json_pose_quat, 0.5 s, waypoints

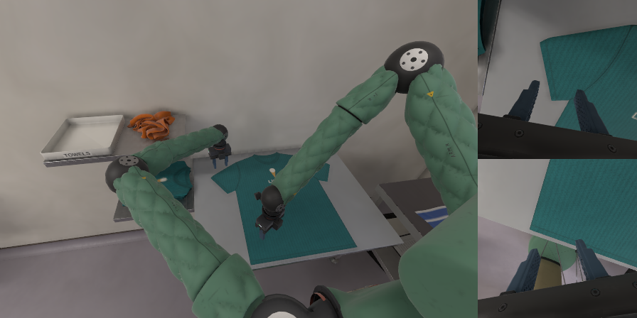R 454 160 175, 0 0 -100, 61 -79 0, 53. L 889 327 138, 0 0 -100, 24 -97 0, 52. Base. Camera 22 332 966, 73 -9 -67, -11 -99 2
{"right": {"position": [0.454, 0.160, 0.175], "rotation": [0.001, -0.946, -0.323, 0.002], "gripper": 0.053}, "left": {"position": [0.889, 0.327, 0.138], "rotation": [0.001, -0.993, -0.122, 0.001], "gripper": 0.052}, "base": [0.000, 0.000, 0.000]}

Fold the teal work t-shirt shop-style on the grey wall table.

{"right": {"position": [0.433, 0.180, 0.102], "rotation": [0.001, -0.993, -0.117, 0.000], "gripper": 0.050}, "left": {"position": [0.918, 0.333, 0.090], "rotation": [0.000, -0.998, -0.057, 0.001], "gripper": 0.049}}
